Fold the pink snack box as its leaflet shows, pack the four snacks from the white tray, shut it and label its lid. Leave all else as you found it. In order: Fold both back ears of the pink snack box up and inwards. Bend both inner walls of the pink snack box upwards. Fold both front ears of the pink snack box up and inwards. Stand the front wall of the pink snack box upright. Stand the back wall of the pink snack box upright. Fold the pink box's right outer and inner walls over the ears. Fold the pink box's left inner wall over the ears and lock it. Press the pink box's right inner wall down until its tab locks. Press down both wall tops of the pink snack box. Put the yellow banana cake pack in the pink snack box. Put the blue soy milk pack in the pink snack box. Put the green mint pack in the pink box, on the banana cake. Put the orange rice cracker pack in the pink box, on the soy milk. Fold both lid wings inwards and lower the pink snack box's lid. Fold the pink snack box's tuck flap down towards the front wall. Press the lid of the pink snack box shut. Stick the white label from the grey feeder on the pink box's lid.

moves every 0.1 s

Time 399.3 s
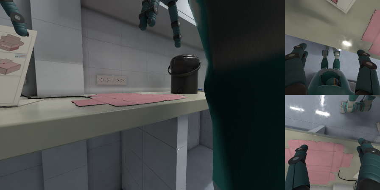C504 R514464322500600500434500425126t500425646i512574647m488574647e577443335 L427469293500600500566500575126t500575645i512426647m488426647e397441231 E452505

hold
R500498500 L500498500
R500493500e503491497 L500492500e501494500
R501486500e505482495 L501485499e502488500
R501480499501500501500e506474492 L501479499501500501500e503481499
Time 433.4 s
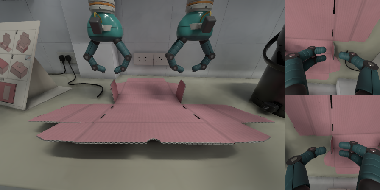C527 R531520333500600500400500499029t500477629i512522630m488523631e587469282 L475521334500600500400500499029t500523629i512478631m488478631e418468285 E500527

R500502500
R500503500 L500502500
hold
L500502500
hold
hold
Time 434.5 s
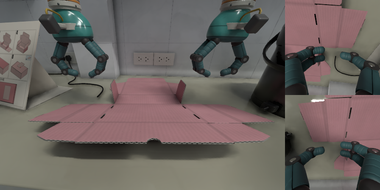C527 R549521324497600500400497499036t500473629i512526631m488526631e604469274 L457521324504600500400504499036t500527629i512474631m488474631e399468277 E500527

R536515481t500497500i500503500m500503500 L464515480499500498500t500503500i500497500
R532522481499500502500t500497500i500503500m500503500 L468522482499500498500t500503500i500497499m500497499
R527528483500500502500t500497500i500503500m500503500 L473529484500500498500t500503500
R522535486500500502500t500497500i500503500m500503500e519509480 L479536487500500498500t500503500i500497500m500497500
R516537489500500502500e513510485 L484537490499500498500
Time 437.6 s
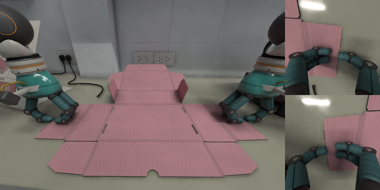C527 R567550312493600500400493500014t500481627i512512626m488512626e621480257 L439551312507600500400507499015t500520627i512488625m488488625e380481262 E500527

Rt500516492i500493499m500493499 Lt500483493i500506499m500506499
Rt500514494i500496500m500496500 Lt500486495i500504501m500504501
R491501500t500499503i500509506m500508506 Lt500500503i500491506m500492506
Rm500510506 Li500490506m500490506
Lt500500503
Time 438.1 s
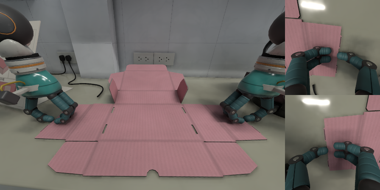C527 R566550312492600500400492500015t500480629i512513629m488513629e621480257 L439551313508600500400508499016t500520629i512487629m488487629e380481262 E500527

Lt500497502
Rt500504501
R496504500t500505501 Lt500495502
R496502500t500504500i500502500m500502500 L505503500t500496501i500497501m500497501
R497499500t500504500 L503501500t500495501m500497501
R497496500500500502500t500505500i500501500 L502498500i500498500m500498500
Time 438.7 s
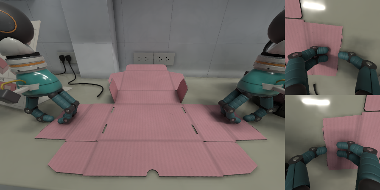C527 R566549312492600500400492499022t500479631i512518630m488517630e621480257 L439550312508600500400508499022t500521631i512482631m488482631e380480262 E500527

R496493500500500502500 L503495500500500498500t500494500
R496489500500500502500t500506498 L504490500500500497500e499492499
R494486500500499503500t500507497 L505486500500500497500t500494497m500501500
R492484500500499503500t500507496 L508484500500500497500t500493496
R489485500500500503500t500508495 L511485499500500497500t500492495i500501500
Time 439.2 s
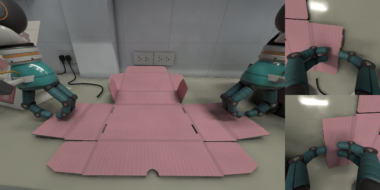C527 R565544312489599500401489499023t500478633i512518630m488518630e622477256 L440545312511599500401511499024t500523633i512482631m488482631e379477261 E500527

R486485501500500504500t500509494 L513485500500501496500t500491494
R484486500500499507500t500510494 L515486500500501494500t500490494
R482487500500499509500t500511494 L518487500500500491500t500489493
R480490500499500510500t500511495 L521490501500500490500t500489494
R479494501499500510500 L522494501499501489500t500490496
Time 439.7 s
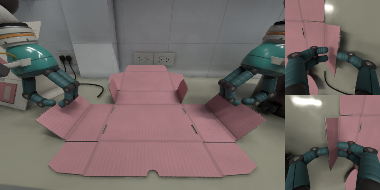C527 R560536312480598500402480499018t500483627i512518630m488518630e622476256 L445537313520598501402520499019t500519627i512482631m488482631e379476261 E500527

R480496501500500510500 L522496501500501489500
R480497501500500510500t500500502 L521497501500500490500t500499502
R480498500500500510500t500497504 L520499500500500490500t500502504
R481501500500500510500t500495505 L519501500500500490500t500505506
R482503500500500510500t500494506 L519503500500500491500t500507507
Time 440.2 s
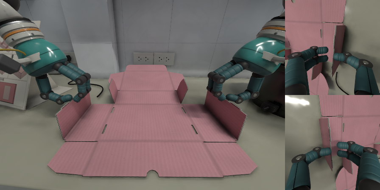C527 R548533312461592500408461499012t500488625i512518630m488518630e622479256 L457534312539592501408539500011t500510624i512482631m488482631e379479261 E500527

R482506500500500510500t500493506e498508501 L518506501500500491500t500509508
R483509500499500509500t500492506 L518508501500500490500t500508506
R484510501500500510500t500494504 L516509500500500490500t500506503
R486511500500500510500t500495502 L514511500500500490500
R495506500500500504500 L505506500500500496500
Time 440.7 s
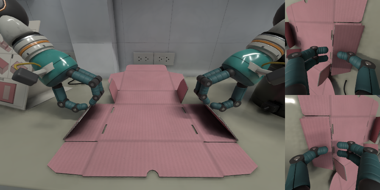C527 R539537312445584499416445500020t500480631i512518630m488518630e621485255 L466537312555584501416555500021t500520631i512482631m488482631e380486260 E500527

R509494500500500493500 L490494500500500506500
R521487500500500487500 L478488500500500513500t500501500
R527490500500500486500t500499500 L473491500499500515500
R531501501500500488500t500491499i500508500m500508500 L471501500499500512500t500508499i500492500m500492500e496484499
R534512503500499492500t500490499i500509500m500509500 L468512502500500508500t500511499i500491500m500491500
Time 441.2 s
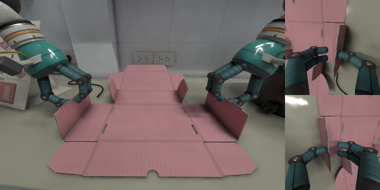C527 R548533312460592500408460499023t500478631i512518630m488518630e622478255 L457534312540592500408540500022t500522631i512482631m488482631e379479260 E500527

R525522503499500495500t500499499i500502500m500502500 L477523503500500505500t500502499i500497500m500497500
R505530501t500505499 L496530501t500496499
R494527500t500507499 L507526500t500493499i500503500m500503500
R496513500 L505513500
R499502500501500500500
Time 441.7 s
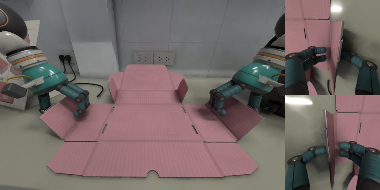C527 R555545313466594499406466500028t500476630i512521630m488521630e622482254 L451546313534594500406534499028t500523630i512478631m488478631e379483259 E500527

Rt500501500
hold
R500501500
hold
L500500501
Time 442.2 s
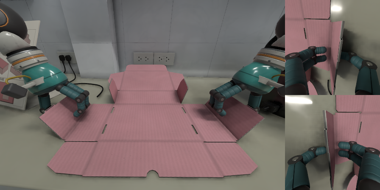C527 R555545313466594500406466499026t500478630i512521630m488521630e622482254 L451546313534594500406534499027t500522630i512479631m488479631e379483259 E500527

hold
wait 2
Rt500505500i500495500m500495500 Lt500497500i500505500m500505500
hold
Ri500495500m500495500 Lt500497500i500505500m500505500
Rt500503500i500497500m500497500 Lt500497500i500504500m500504500
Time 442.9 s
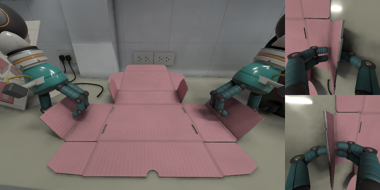C527 R555545313466594500406466499017t500482630i512517630m488517630e622482254 L451546313534594500406534499020t500520630i512483631m488483631e379483259 E500527

Rt500499499i500499500m500499500 Lt500497500
Rt500502498i500497499m500497499 Lt500496500
Rt500499500i500499500m500499500 Lt500499499i500502499m500502499
Rt500503499i500497499m500497499 Lt500498500i500501500m500501500
Rt500502501i500497501m500498501 Lt500496500i500505500m500505500
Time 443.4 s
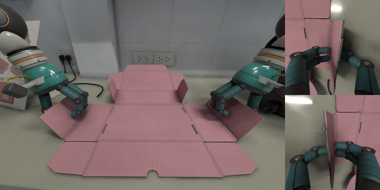C527 R555545313466594500406466499013t500484629i512514630m488514630e622482254 L451546313534594500406534499013t500516629i512486630m488486630e379483259 E500527

Rt500504501i500496501m500496501
Rt500504501i500496501m500496501 Lt500495500i500505500m500505500
Rt500504500i500495500m500495500 Lt500496500i500505500m500505500
Rt500504500i500494500m500495500 Lt500496500i500505500m500505500
Rt500504500i500494500m500495500 Lt500496500i500505500m500505500
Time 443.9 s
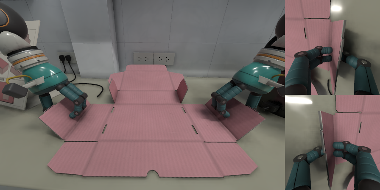C527 R555545313466594500406466499002t500489630i512508631m488508631e622482254 L451546313534594500406534499001t500510630i512493631m488493631e379483259 E500527

Rt500504500i500498500m500495500 Lt500499499i500501499m500501499
Rt500502498i500498498m500498498 Lt500497496i500502497m500503497
Rt500504496i500496496m500497497 Lt500494494i500505496m500505496
Rt500507494i500494495m500495495 L500500500
R498495500500500497500t500506495 L502495500500500503500t500493496m500506497
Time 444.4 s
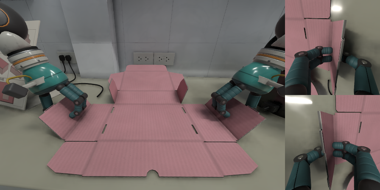C527 R554545313466594500406466500000t500490629i512507630m488507630e622482254 L451546313534594500406534499000t500510628i512493630m488493630e379483259 E500527

R495487500500500491500t500507496i500493497m500494497 L505486500500500509500
R492481500500499487500i500493497 L508481500500500513500
R489481500499500487500 L511481500500500514500t500494497i500506498
R485482500499500486500e480486524 L514482501499500514500
R483483500500500484500 L516483501499500516500
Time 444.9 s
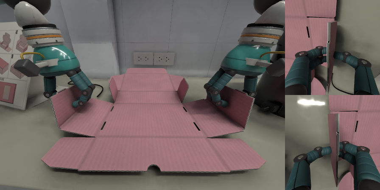C527 R550536313491600499400491500000t500490629i512506631m488507631e615476263 L456536314509600500400509499000t500510629i512494631m488493631e387477269 E500527

R481484501500499483500 L519484501500500517500
R478485500500499485500 L522485500501501515500
R477487500500500487500 L523487500500501513500
R477490500500500489500 L522490500500500511500
R477493500500500493500 L522493500500500507500
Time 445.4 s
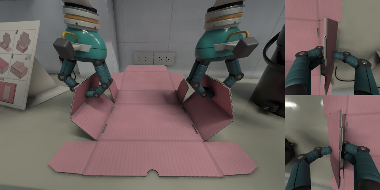C527 R540528313517599500401517499000t500490629i512507632m488507631e599471277 L465529314483599500401483500000t500510629i512493631m488493631e406471281 E500527

R477495500 L522495501
R487499500499500501500 L513499501
R505504500499500503500 L496503500500500496500e491499496
R520509500499500507500t500507497i500492494m500493495 L481509500500500492500
R526513500500499512500 L474513500499500489500
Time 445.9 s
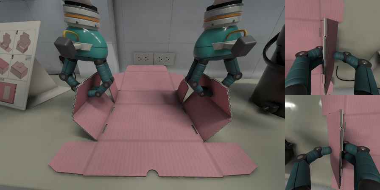C527 R541529313512599500401512500000t500490628i512507631m488507631e599472277 L464530314489599501401489500000t500510629i512494631m488493631e406470281 E500527

R524514500500499513500t500503499i500496498m500497498 L476514499499500487500t500496498i500503498m500503498
R518511500499500512500t500499500i500500501m500501501 L483511499500500488500t500501500i500500501m500500501
R510497500499500509500t500498500i500503501m500503501 L490497500500500491500t500502500i500498501m500498501
R506475500500500505500t500497500i500504501m500504501 L494475500500499495500t500503500i500496501m500496501
R503460500500500503500t500499499i500502500m500501500 L497461500500500497500t500501500i500498500m500499500
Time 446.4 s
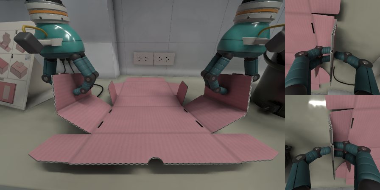C527 R548525313495600500400495499004t500487629i512509632m488509631e611472268 L458526313505600501400505499004t500513629i512492632m488491631e392472273 E500527

R502457500500500503500t500498500i500502500m500502500 L498457500500500498500t500502500i500498500m500498500
R502468501t500490501i500512499m500511499e502483499 L498468501t500509500i500488499m500489499
R501485501t500483501i500519499m500519499e500490500 L499485501t500517501i500482499m500481499
Rt500486501m500517500 L500498500499500500500i500483499
Lt500509501m500489500
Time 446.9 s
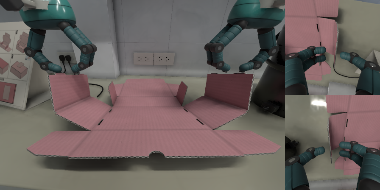C527 R549514313493600500400493499036t500473630i512525631m488525631e612465267 L457515313507600500400507499035t500528630i512475631m488475630e391466272 E500527

hold
hold
Lt500500499
R500500500
hold
R500499500
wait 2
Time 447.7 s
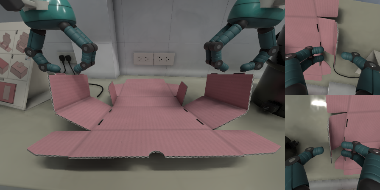C527 R549514313493600500400493499040t500471630i512528631m488528631e612465267 L457515313506600500400506500040t500529629i512472631m488473630e391466272 E500527

R502501478502500501500t500499500m500501500 L498501478502500499500i500499500m500499500
R503504457503500501500i500501500m500502500 L498503456503500498500t500501500i500498500m500498500e476496480
R502510449504500501500t500499500 L499508448504500499500
R500518452504500502500t500498500i500502500m500502500 L501517451504500499500t500502500i500498500m500498500
R497530462503500502500 L504530462503500498500
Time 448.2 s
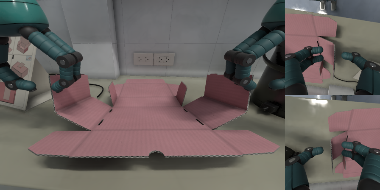C527 R550519293491599506400491499042t500470630i512529631m488529631e622466256 L457519294508599506400508500042t500530629i512471631m488471631e382466264 E500527

R494539473503500501500t500498500i500502500m500502500 L506539473503500498500t500502500i500498500m500498500
R491546484503499501500 L508546485503500499500
R489544493503499502500 L509545495504500499500
R493528498 L507529499
R498509500
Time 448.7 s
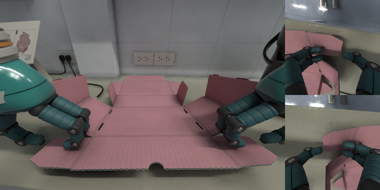C527 R545539285489599511401489498046t500468630i512531631m488531631e623477254 L460540286510599512401510500046t500532629i512469631m488469631e381478263 E500527

hold
hold
hold
hold
R501515493 L500515491
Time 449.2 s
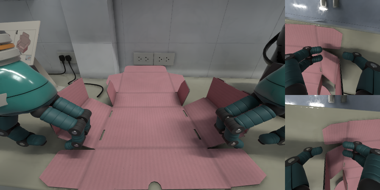C527 R545539285489599511401489498046t500468630i512531631m488531631e623477254 L461540286510599512401510500046t500532629i512469631m488469631e381478263 E500527

R502529487500499500500e503512495 L500528483
R502527490 L501526487500499499500
R501516497 L501517496
R500507500501500500500 L500508500500500500500
R500503500
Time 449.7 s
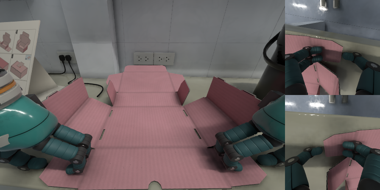C527 R546549282489599511401489497046t500468629i512531631m488531631e624481252 L461550282511599513401511499046t500532628i512469631m488469631e381485261 E500527

hold
hold
Rt500506501i500495500m500495500 Lt500494501i500505500m500505500
hold
Ri500495500m500495500 L500503500m500505500
Rt500501501i500498500m500499500 Lt500501501i500505500m500504500
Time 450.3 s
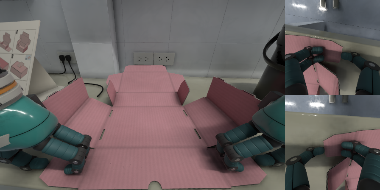C527 R546550282489599512401489497037t500473629i512528631m488527631e624482253 L461550282510599512401511499039t500528629i512471630m488473630e381485261 E500527

R500502501t500503499i500496499m500496499 Li500505501
Rt500509496i500491497m500492497 Lt500495499i500505499m500505498
Rt500514494i500487495m500487495 Lt500487496i500509497m500509496
Ri500490496 Lt500483493i500512495m500512494
Rt500511496i500494498m500494498 Lt500486495i500508497m500508497
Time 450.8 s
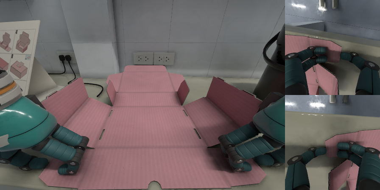C527 R547550282490599512401490497021t500478627i512517626m488516627e624481252 L460551282510599512400510499026t500525627i512480627m488482627e381485261 E500527

Rt500514494i500494499m500494498 Lt500486494i500506498m500505498
Rt500515493i500494499m500495498
Rt500518491i500492498m500492498 Lt500482492i500508498m500508498
Rt500517492i500494499m500494499 Lt500482492i500508498m500508498
Rt500501502i500506506m500507506 Li500507499m500508499
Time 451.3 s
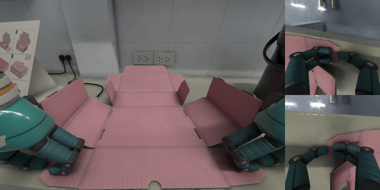C527 R548550282490599512401490497010t500482628i512509625m488508625e624481252 L459551282509599512400509499014t500521627i512489625m488490625e380484261 E500527

Lt500485494i500502501m500502501
Rt500500502i500510506 Lt500498503i500491507m500490507
Rt500503501i500510506 Li500488508
Rt500505500i500510505 Li500486508
Rt500507499 Li500487507
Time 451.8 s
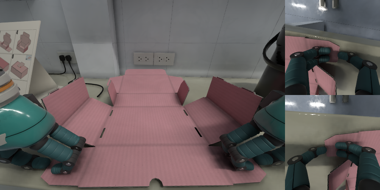C527 R547549282489599512401490497020t500478631i512514629m488516631e624481252 L460550282510599512401510499017t500521630i512488628m488486630e381484261 E500527

Ri500507503 Lt500495500i500490505
Rt500508498i500504502 Lt500494500i500493504m500499500
R496502500t500507498i500505502m500501500 L504503500t500495500i500492504m500498500
R497500500t500508498 L503501500t500494499
R497497500 L503497500
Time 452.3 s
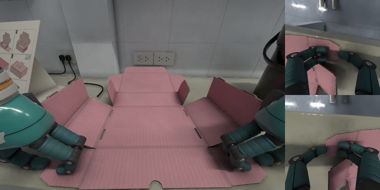C527 R547549282489599512401490497022t500479631i512520631m488517631e624481252 L460550282510599512401510499023t500521631i512480631m488483631e380484261 E500527

R496493500t500508497m500501500 L503494500t500493498
R495488500t500508496i500501501 L504490500501500498500t500493497i500497501
R493485500500499502500i500497499 L506486500t500492496i500503499
R491484500t500509495i500496498 L508483500500501498500t500491495i500506497
R488484500500500503500i500496498 L511483501t500490494i500506497
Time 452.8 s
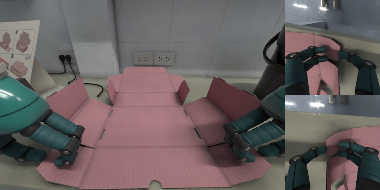C527 R546542282488599512401489497023t500479631i512520631m488518631e625478252 L461543281512599512401512500025t500522632i512479632m488482631e380481261 E500527

R485484500500500504500t500510494 L514484501500501497500e506491507
R483485500500499506500 L516485501500501494500t500489494i500502499
R481488500499498508500 L518488501500501491500
R481491500499499509500 L520491501500501490500t500491497
R480492499500499510500 L521493500500501490500t500495500
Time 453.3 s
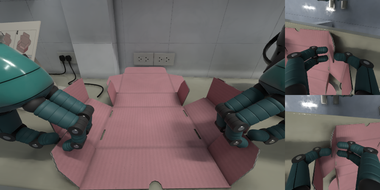C527 R538534282477597511403477495012t500489623i512518631m488518631e624475253 L469535282524596513403524501012t500511623i512482631m488482631e381478262 E500527

R480494499500499510500t500499503 L520494500500501490500t500499503
R480495499500499510500t500496505 L520495500500501490500t500503504
R480497499500499510500t500494506 L520498500500501491500t500505506
R480500500500499510500t500493506 L520500500500501491500t500507506
R481504500499499510500t500492506 L519503500500501490500t500508507
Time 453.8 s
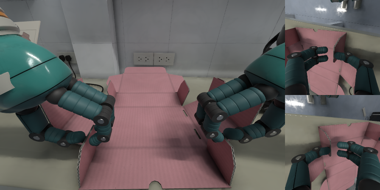C527 R527533282459591510409460494016t500484629i512518631m488518631e623479254 L480533282540591512408540503016t500515629i512482631m488482631e382481263 E500527

R481506500500498510500t500493504 L518505501500501490500t500507504
R482507500500498509500t500495502 L517507500500501491500t500505503
R484509499500499509500 L517509500501501491500t500504501
R486512499500499510500t500498500 L515512500500501490500
R487515499500499509500 L513515500500501491500
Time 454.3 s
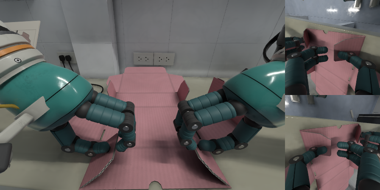C527 R518536281445583509417446491022t500479631i512518631m488518631e622487253 L488537282554583511416554505022t500521631i512482631m488482631e383490261 E500527

R489517499500499508500t500500499 L511517500500501492500t500500499
R491518500500499507500t500501499 L509518500500501493500
R493519500500500505500t500502499 L507518500500501494500t500499499
R497511500500501501500 L503510500501500499500t500499499
R502499499499501495500 L498500499500499506500
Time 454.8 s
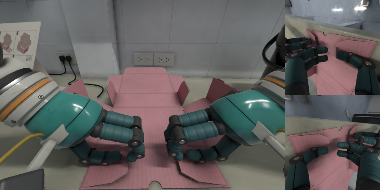C527 R514543282439578509421439491019t500482629i512518631m488518631e621494251 L492544282561579511421560507019t500518629i512482631m488482631e383497258 E500527

R504491499499501491500t500499501 L496491499499499509500
R506483501501501489500 L493483501500499510500
R508483500500501488500 L491483500500498512500
R509487500499502487500 L490488500499498514500
R511490501500502486500 L489491500499498514500t500499500
